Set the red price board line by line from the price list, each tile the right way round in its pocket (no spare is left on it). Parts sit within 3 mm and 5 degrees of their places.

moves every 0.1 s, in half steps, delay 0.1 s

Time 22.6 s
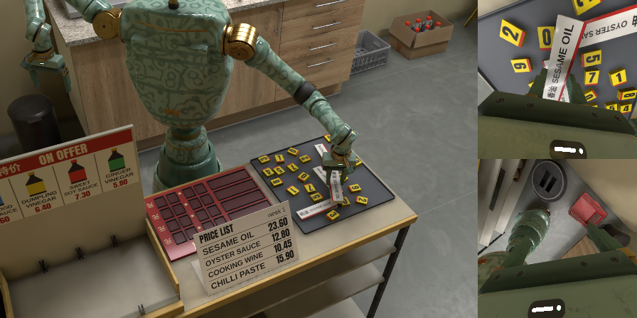C543 R341764614500600499402500522110e326683680 L582825562501600500401501517039e565777632

L371500452502556502500e487512464
L372500450500556502500e484512455
L370500450499558504500e479514447
L369500452500558502500e470516439
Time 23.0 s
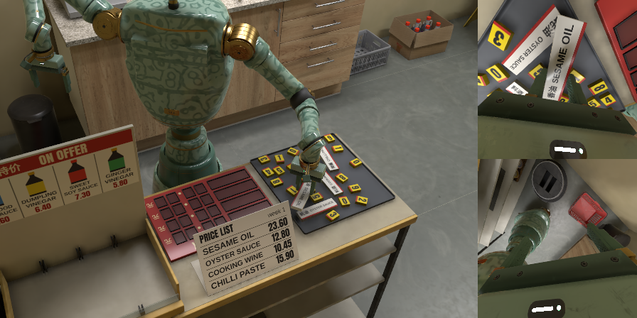C543 R341764614500600499402500522110e326683680 L554826552501600500417500555039e562779623

L371500452500556502500e460518436
L379498453500552502500e452520435
L391498459500548502500e450520439
L416502468500536502500
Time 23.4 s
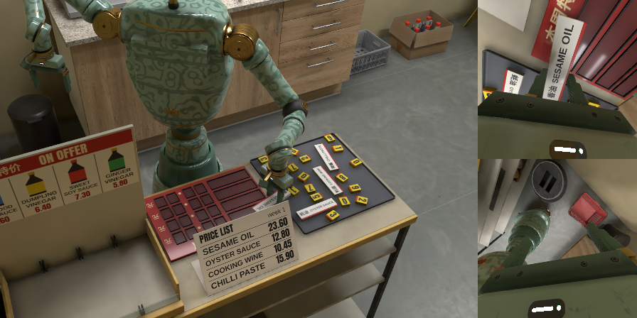C543 R341765614500600499402500522110e326683680 L531826543500600500441500581039e552783609

L444504478500524502500
L473510490498512502500
L492512497498504500500
L500512500
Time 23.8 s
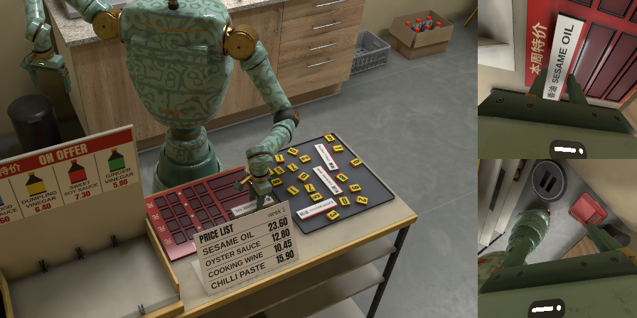C543 R341764614500600499402500522110e326683680 L521827539500600500454500589039e548785605

L502510500
hold
L500500502
hold
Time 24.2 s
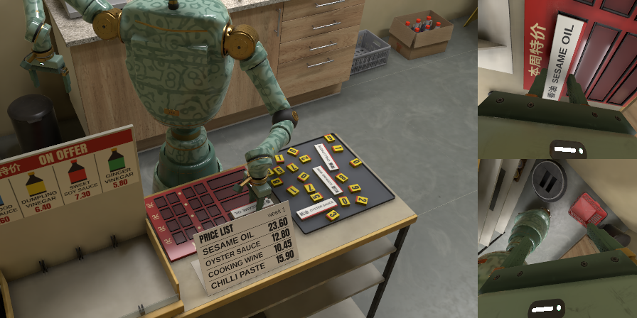C543 R341764614500600499402500522110e326683680 L521829539500600500454500589039e547786606

hold
L498504500
L496510501
L496512501
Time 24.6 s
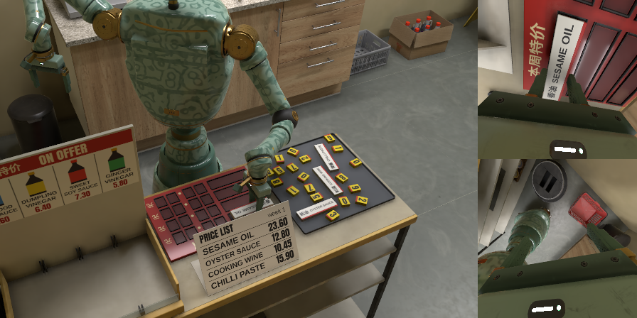C543 R341764614500600499402500522110e326683680 L521830539500600500454500589039e547786606

L498512500
L498510500
L498508500500500500510
L500504500500500500505
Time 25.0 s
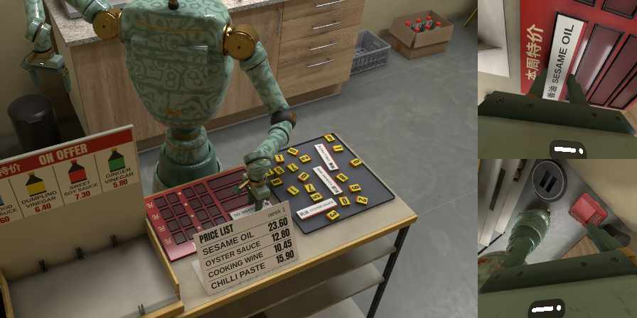C543 R341764614500600499402500522110e326683680 L520832539500600499454500589042e546787606

L500498500
L500482500
L506468501e507492495
L525466505500494500500
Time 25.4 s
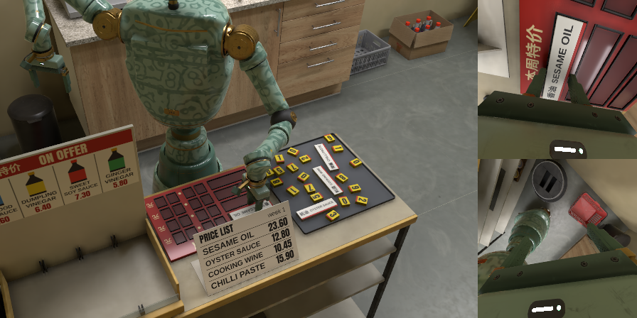C543 R341764614500600499402500522110e326683680 L520830539500600499454500589044e547786606

L551470509500488500504
L585482514502480500500
L609494517502474500500e544480536
L625500519500472500500e539484542
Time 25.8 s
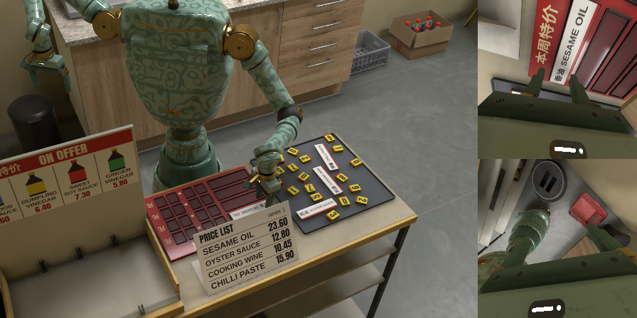C543 R341765614500600499402500522110e326683680 L534825541500600500444500583048e555782611

L630500522500470500500e537482539
L632498522500468500500e532480533
L633498520500468498500e527480524
L633500520500468498500e522480515
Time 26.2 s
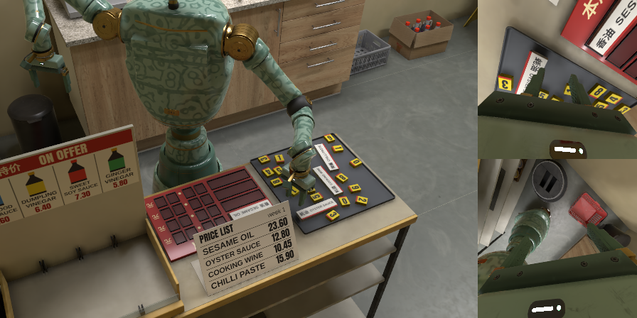C543 R341764614500600499402500522110e326683680 L562825545499600500427500568048e562778618

L634500520500468498500e522480505
L634500522500470498500e519476496
L633500520500470498500e518472484
L625502519500470498500
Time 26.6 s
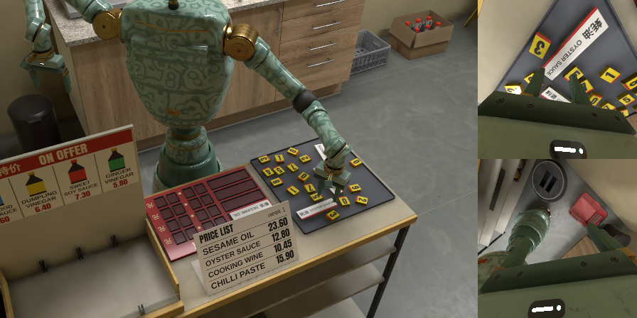C543 R341764614500600499402500522110e326683680 L595825550499600500412499547048e567772617

L615506518500472498500
L593508515498478498500
L565510511498484498500
L533508507500492498500
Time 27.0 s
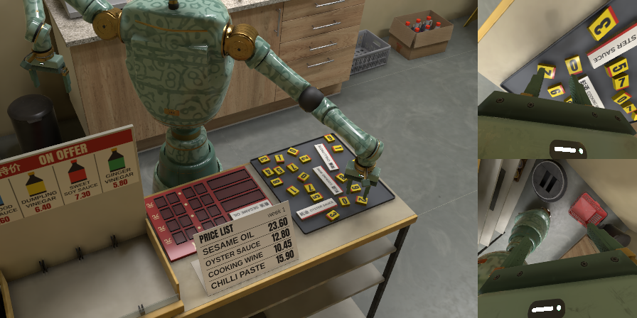C543 R341764614500600499402500522110e326683680 L613827553499600499405499532048e570765610

hold
hold
L500500500500500498500
L500502500
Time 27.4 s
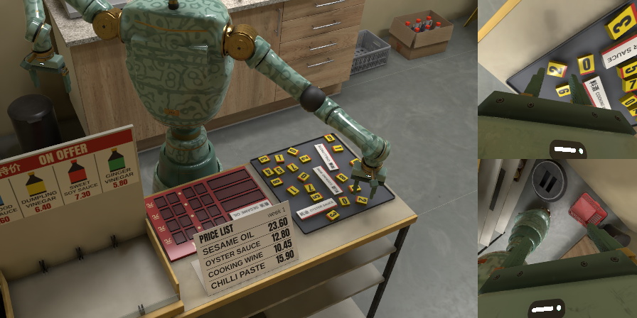C543 R341764614500600499402500522110e326683680 L616827554500600500405500530048e570764609

L502516500
L502532500
L500534500
L500524500500498500460
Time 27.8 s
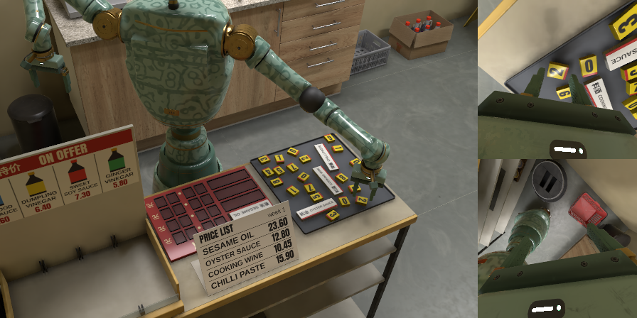C543 R341764614500600499402500522110e326683680 L616832554500600500405500530048e568765606

L500512500500498500460
L500504500500500500460
L500502500500500500490
L500498500500500500490
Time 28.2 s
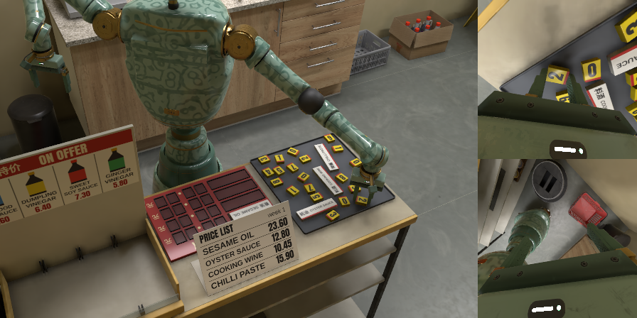C543 R341764614500600499402500522110e326683680 L616834554500600500404500529039e568764605

L500482500500500500490
L496464499
L476460499500504500500
L452466495500510500500
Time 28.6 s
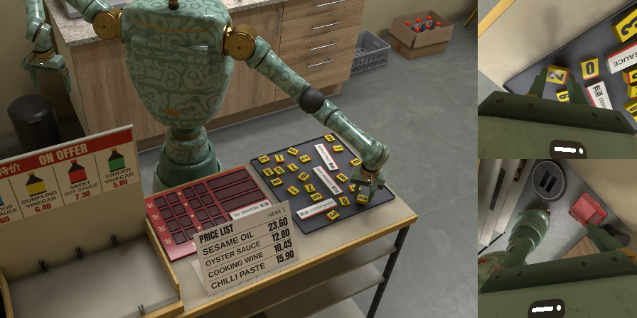C543 R341764614500600499402500522110e326683680 L616829553500600500404500529039e569765610

L422478491500514500500
L401488486500518502500
L385496484502522502500
L377500481502522502500
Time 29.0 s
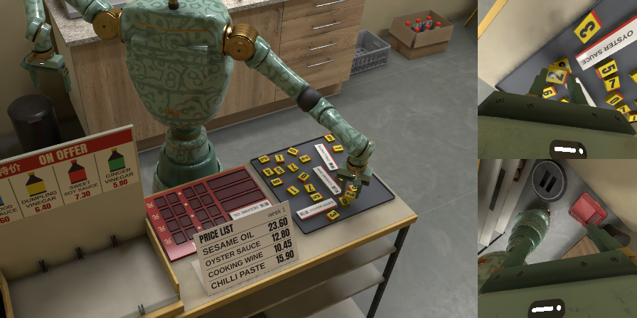C543 R341764614500600499402500522110e326683680 L595825551501600500409501542039e567772618

L376502479500522502500e477530507
L376500477500522502500e476526497
L376500475500522502500e476522487
L376502475502522502500e475518478
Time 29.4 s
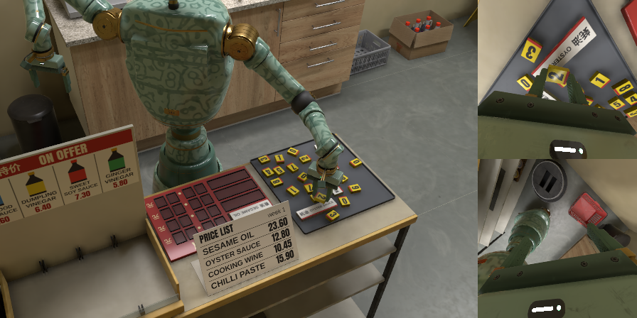C543 R341764614500600499402500522110e326683680 L572825547501600500416501555039e562778618

L377502473502522502500e472518470
L377500471500524502500e469518463
L379498469500524502500e461518458
L379500467500522502500e454518451
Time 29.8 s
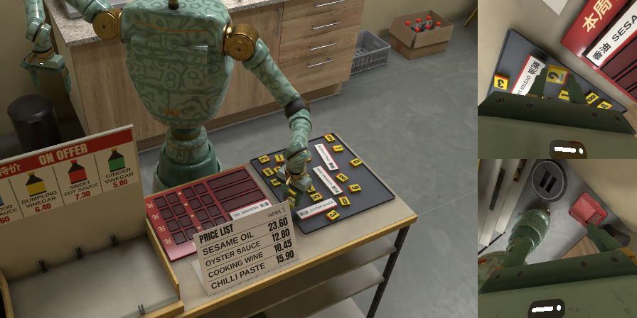C543 R341765614500600499402500522110e326683680 L545825541501600500427500568039e555782610

L380500465500522502500e446518448
L382500466500522500500e439516447
L384498466500522500500e433512446
L384498464500522502500e426510448
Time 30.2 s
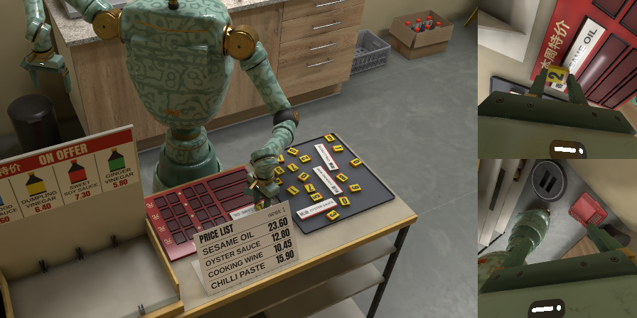C543 R341764614500600499402500522110e326683680 L519825533501600500439500579039e542785598

L390498465498520502500
L401500468498518500500
L425502476500514500500
L452504483500510502500
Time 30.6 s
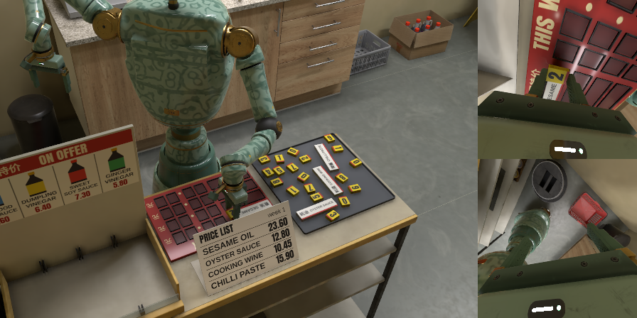C543 R341765614500600499402500522110e326683680 L497825526501600500451500587039e528785589

L477510493
L494514497
L500514500
L502508502
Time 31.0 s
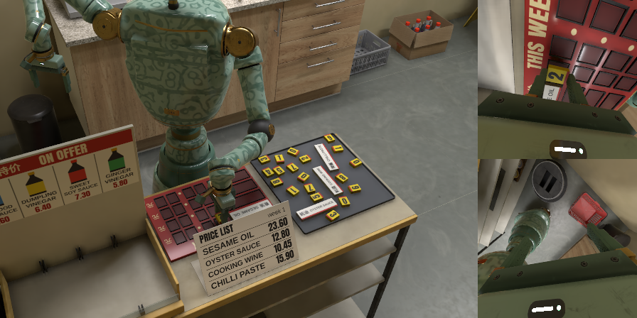C543 R341764614500600499402500522110e326683680 L492828524500600500454500589039e525785588

L502504502
hold
hold
hold
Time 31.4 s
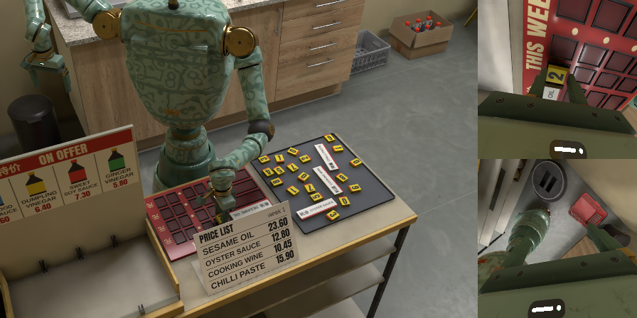C543 R341764614500600499402500522110e326683680 L492829525500600500454500589039e525786588

L500502500
L498508500
L498512500
L500512500
L500510500
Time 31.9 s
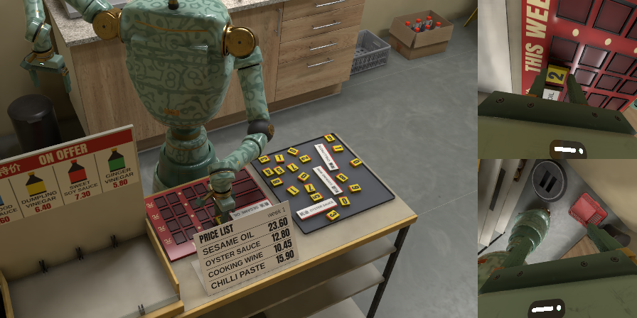C543 R341764614500600499402500522110e326683680 L492831524500600500454500589039e525786588

L500506500500500500510
L500502502500500500505
hold
hold
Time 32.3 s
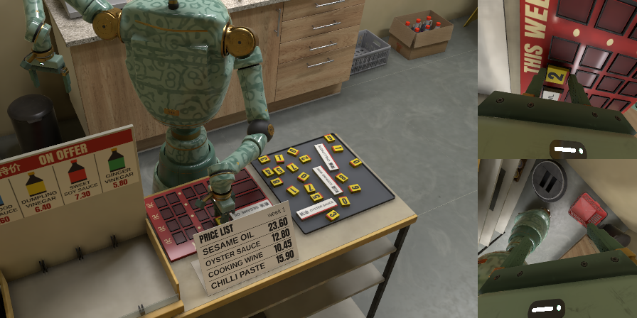C543 R341764614500600499402500522110e326683680 L492832524500600500454500589044e525786589

L502496500
L502484500
L504470501500498500500
L521466509500488500500
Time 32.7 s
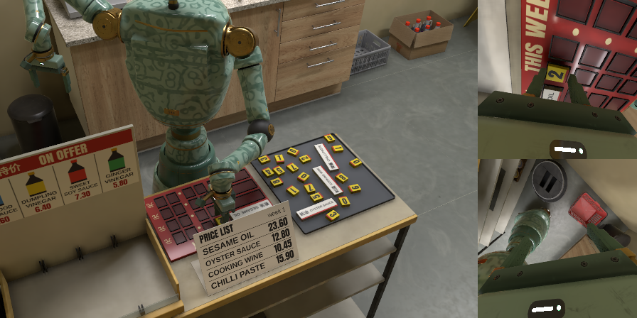C543 R341764614500600499402500522110e326683680 L492829524500600500453500588044e525786588

L542470518500476500504e528504518
L571484528500462500500
L592494535500450500500
L606500537500442500500
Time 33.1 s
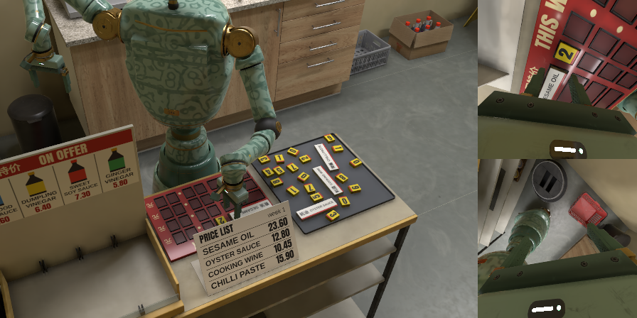C543 R341765614500600499402500522110e326683680 L506825530500600499431500573048e536786595

L612500537500440500500e568494552
L613500534502440500500e560490551
L615500528502438498500e554486546
L616498524500438498500e549484539
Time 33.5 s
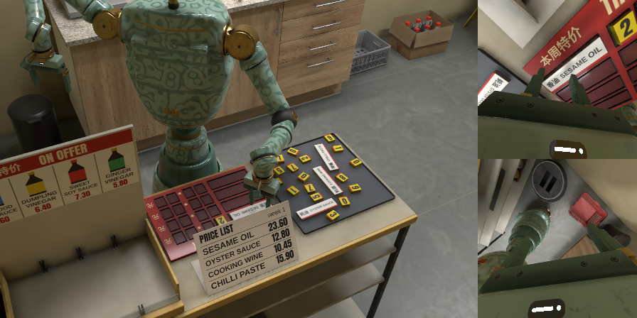C543 R341764614500600499402500522110e326683680 L531825537500600500406500535048e549784606

L619498518500440500500e544484534
L619500512500440500500e535482525
L618500506500440498500e527480512
L617500500500440498500e520480499
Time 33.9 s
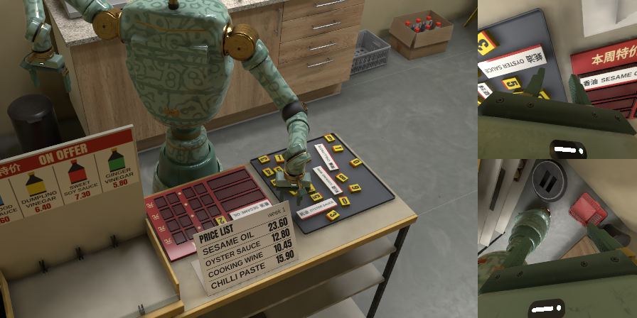C543 R341764614500600499402500522110e326683680 L557825540500600500401500489048e557780611

L616500492500440498500e516478486
L611504485500442498500e512478471
L601508482500446498500e507474463
L579512483498458500500
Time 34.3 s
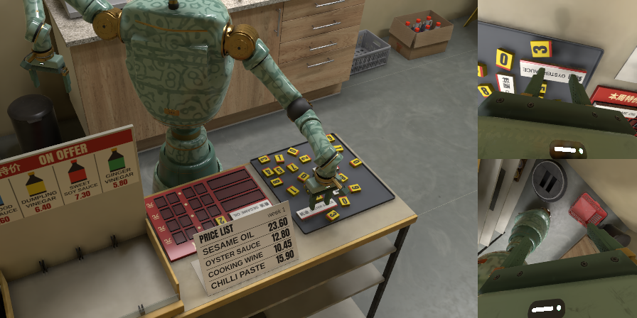C543 R341765614500600499402500522110e326683680 L581826537500600501415500448048e560775606

L555510483498470498500
L528506490500484498500
hold
hold
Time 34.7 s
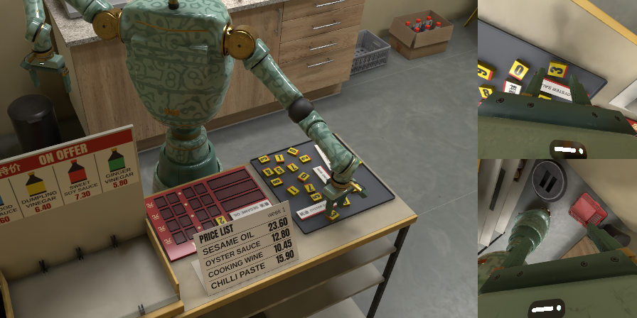C543 R341764614500600499402500522110e326683680 L588827535500600500423500436048e560772601

hold
hold
L500500500
L500508500
L498524502
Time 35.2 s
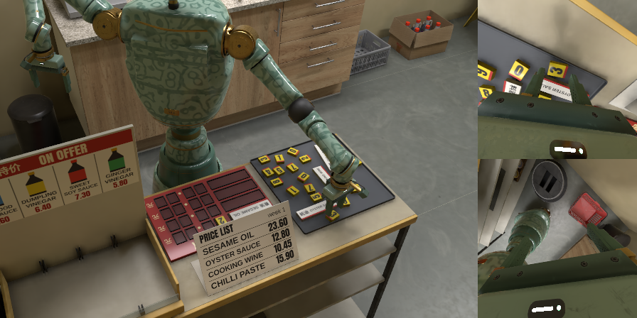C543 R341764614500600499402500522110e326683680 L588828535500600500423500436048e560772601

L496532501
L498530502
L500518500500500500460
L500508502500500500460
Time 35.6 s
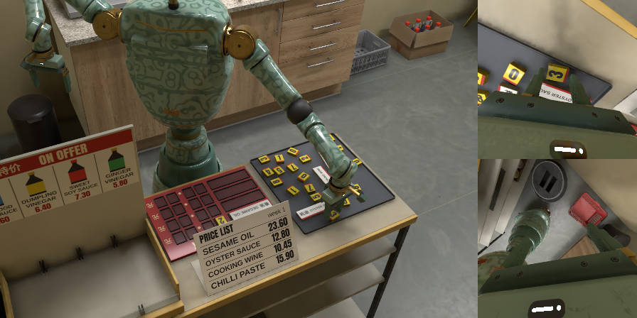C543 R341764614500600499402500522110e326683680 L588834535500600500423500436048e558773601

L500500500498500500460
L500500500498500500490
L500490500500500500490
L500472500500500500490
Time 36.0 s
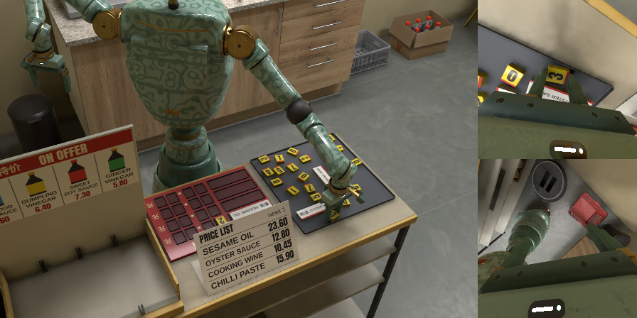C543 R341764614500600499402500522110e326683680 L588834535500600500423500437039e559773601

L488458502500506500500
L463458505500518500500
L432470509502532500500
L402484509502546500500
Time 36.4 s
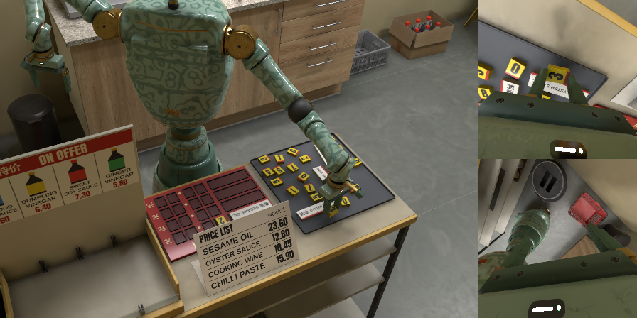C543 R341764614500600499402500522110e326683680 L582826535501600499417500444039e560775605

L382494508502556500500
L372500509502560502500e476530515
L366500504502562502500e469530504
L363502499502564502500e467524491
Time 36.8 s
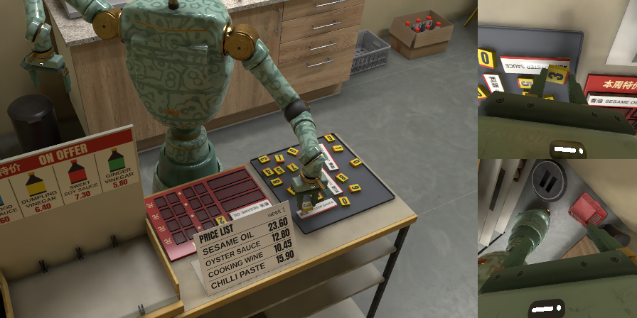C543 R341764614500600499402500522110e326683680 L557825537501600500402501482039e555781609

L364502494502564502500e463520479
L366500488500564502500e454518469
L365500482500564502500e445518460
L366500476500562502500e436514451
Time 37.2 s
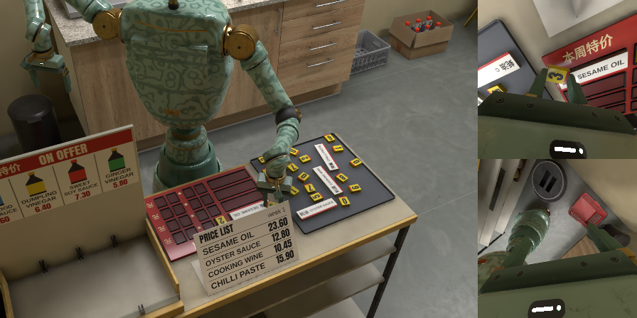C543 R341764614500600499402500522110e326683680 L528825535500600500404501529039e545785603

L371500468500562500500e427510446
L374498461500562500500e419504443
L379498457500560502500e415496442
L389500453500556502500
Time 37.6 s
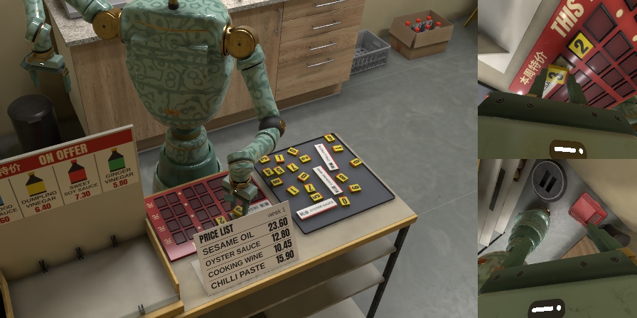C543 R341764614500600499402500522110e326683680 L500825528500600500428500569039e528786590

L411500458500546502500
L438502467498534500500
L465508479498520500500
L487512492
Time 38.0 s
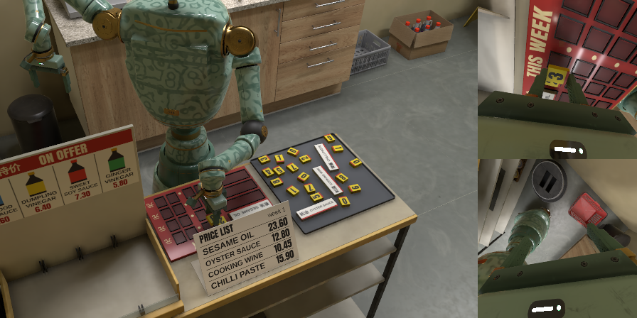C543 R341765614500600499402500522110e326683680 L483825520501600500453500588039e517783582

L500514500
L502512500
L502508500
hold
